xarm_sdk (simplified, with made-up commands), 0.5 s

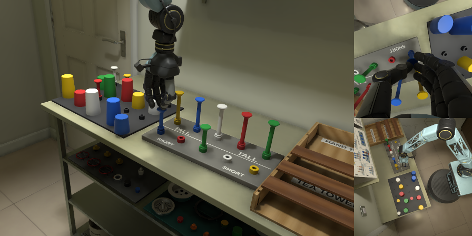R 635 -268 140, 3 4 -100, 22 97 5, 1, tips 0 -13 174, 30 11 177, 0 12 177, -30 12 177. Camera -3 -940 540, 65 61 -44, 70 -71 6
arm.set_servo_cartesian([635.3, -267.7, 140.2, 177.2, 0.9, 167.3])
arm.set_gripper_position(6)
arm.move_thumb(0.0, -12.6, 174.2)
arm.move_index(30.3, 10.9, 177.0)
arm.move_middle(0.0, 11.8, 176.9)
arm.move_ring(-30.3, 12.5, 177.1)

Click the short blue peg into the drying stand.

arm.set_servo_cartesian([634.8, -268.6, 124.0, 177.2, 0.9, 167.3])
arm.set_gripper_position(41)
arm.move_thumb(0.0, -17.6, 176.6)
arm.move_index(30.3, 13.7, 178.0)
arm.move_middle(0.0, 13.6, 177.9)
arm.move_ring(-30.3, 12.6, 178.0)
